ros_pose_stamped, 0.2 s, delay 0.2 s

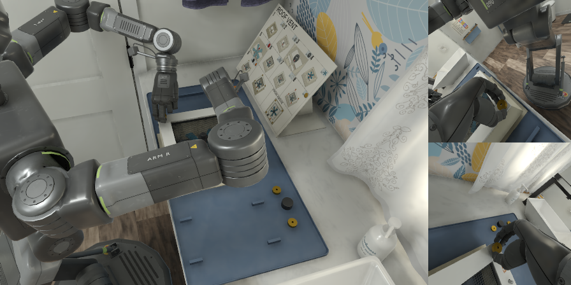R 502 -201 112, 0 0 -100, 27 -96 0, 17, tips 14 30 124, 24 63 125, 6 62 125, -10 43 56, -22 42 51. L 386 73 111, 0 0 -100, 66 75 -1, 16, tips 14 -31 124, 24 -63 126, 6 -62 125, -10 -43 56, -22 -41 51. Base. Camera 38 -630 822, 42 53 -74, 80 -61 2
right_pose: {position: {x: 0.5017, y: -0.2013, z: 0.1118}, orientation: {x: -0.991, y: -0.136, z: -0.002, w: 0.000}}
right_gripper: {position: 0.0169}
right_thumb: {thumb_x: 0.0141, thumb_y: 0.0305, thumb_z: 0.1240}
right_index: {index_x: 0.0239, index_y: 0.0628, index_z: 0.1248}
right_middle: {middle_x: 0.0058, middle_y: 0.0620, middle_z: 0.1250}
right_ring: {ring_x: -0.0098, ring_y: 0.0433, ring_z: 0.0557}
right_little: {little_x: -0.0220, little_y: 0.0416, little_z: 0.0510}
left_pose: {position: {x: 0.3859, y: 0.0733, z: 0.1109}, orientation: {x: -0.352, y: -0.936, z: 0.003, w: 0.001}}
left_gripper: {position: 0.0162}
left_thumb: {thumb_x: 0.0144, thumb_y: -0.0310, thumb_z: 0.1240}
left_index: {index_x: 0.0239, index_y: -0.0627, index_z: 0.1257}
left_middle: {middle_x: 0.0057, middle_y: -0.0619, middle_z: 0.1255}
left_ring: {ring_x: -0.0101, ring_y: -0.0432, ring_z: 0.0558}
left_little: {little_x: -0.0217, little_y: -0.0415, little_z: 0.0510}
base: {forward: 0.0000, left: 0.0000, turn_left: 0.000}

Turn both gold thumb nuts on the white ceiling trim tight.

right_pose: {position: {x: 0.5023, y: -0.2020, z: 0.1124}, orientation: {x: -0.982, y: 0.188, z: 0.001, w: -0.003}}
right_gripper: {position: 0.0015}
right_thumb: {thumb_x: 0.0170, thumb_y: 0.0438, thumb_z: 0.1205}
right_index: {index_x: 0.0229, index_y: 0.0578, index_z: 0.1229}
right_middle: {middle_x: 0.0058, middle_y: 0.0574, middle_z: 0.1233}
right_ring: {ring_x: -0.0103, ring_y: 0.0429, ring_z: 0.0556}
right_little: {little_x: -0.0216, little_y: 0.0415, little_z: 0.0512}
left_pose: {position: {x: 0.3857, y: 0.0725, z: 0.1117}, orientation: {x: -0.636, y: -0.772, z: 0.001, w: 0.001}}
left_gripper: {position: 0.0014}
left_thumb: {thumb_x: 0.0144, thumb_y: -0.0435, thumb_z: 0.1204}
left_index: {index_x: 0.0226, index_y: -0.0555, index_z: 0.1236}
left_middle: {middle_x: 0.0058, middle_y: -0.0556, middle_z: 0.1230}
left_ring: {ring_x: -0.0104, ring_y: -0.0427, ring_z: 0.0560}
left_little: {little_x: -0.0213, little_y: -0.0415, little_z: 0.0510}
base: {forward: -0.0001, left: 0.0002, turn_left: 0.000}
